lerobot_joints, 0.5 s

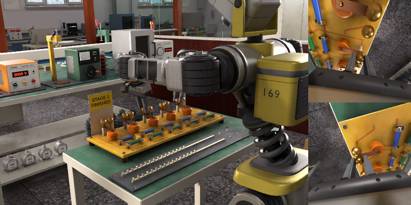R joints 76 33 -70 56 87 -88 110, 578 -237 86, -1 24 -97, -100 -1 0, 24. L joints 88 0 -97 41 -76 75 -50, 576 -24 88, 0 -24 -97, 100 1 0, 23. Torso joints 390. Base. Camera -460 820 483, 73 -63 -27, -66 -75 -3
{"right_j1.pos": 76.0, "right_j2.pos": 33.5, "right_j3.pos": -70.5, "right_j4.pos": 56.4, "right_j5.pos": 87.1, "right_j6.pos": -88.3, "right_j7.pos": 110.2, "right_grip.pos": 22, "left_j1.pos": 87.7, "left_j2.pos": -0.3, "left_j3.pos": -96.7, "left_j4.pos": 41.4, "left_j5.pos": -75.9, "left_j6.pos": 74.5, "left_j7.pos": -49.8, "left_grip.pos": 21, "t1.pos": 389.7, "forward.pos": 0.0, "left.pos": 0.0, "turn_left.pos": 0.0}

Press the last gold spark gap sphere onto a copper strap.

{"right_j1.pos": 76.0, "right_j2.pos": 33.0, "right_j3.pos": -70.5, "right_j4.pos": 55.6, "right_j5.pos": 87.3, "right_j6.pos": -88.7, "right_j7.pos": 109.8, "right_grip.pos": 0, "left_j1.pos": 86.3, "left_j2.pos": -0.9, "left_j3.pos": -97.0, "left_j4.pos": 39.9, "left_j5.pos": -76.1, "left_j6.pos": 73.7, "left_j7.pos": -50.8, "left_grip.pos": 0, "t1.pos": 389.6, "forward.pos": 0.1, "left.pos": 0.0, "turn_left.pos": 0.0}
